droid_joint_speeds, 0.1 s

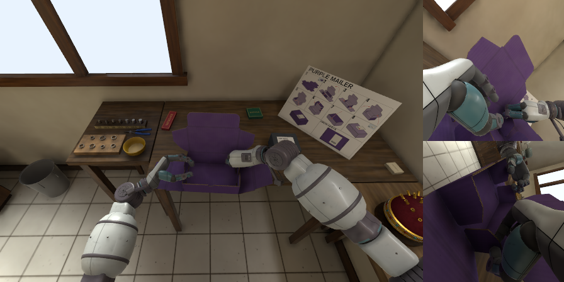R joints 25 39 -33 111 54 -49 -70, 616 -115 54, 62 2 -78, -3 100 0, 0, tips 24 45 133, 28 64 135, 9 56 79. L joints 5 14 -1 95 114 -55 -22, 542 91 90, -3 -100 -5, -96 4 -28, 25, tips 22 -36 153, 30 -82 154, 6 -81 155. Torso joints 551. Base. Head 0 49. Camera 129 0 728, 66 0 -75, 0 -100 0

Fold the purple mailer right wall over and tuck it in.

[-0.01, 0.01, 0.00, 0.01, -0.01, 0.00, 0.01, 1.00, 0.000, 0.000, 0.000, 0.000, 0.000, 0.000, 0.000, 0.000, 0.000, 0.01, 0.04, -0.05, 0.01, -0.05, 0.08, 0.19, 0.75, 0.000, 0.000, 0.000, 0.000, 0.000, 0.000, 0.000, 0.000, 0.000, -0.001, 0.000, 0.000, 0.00, 0.00, 0.00]
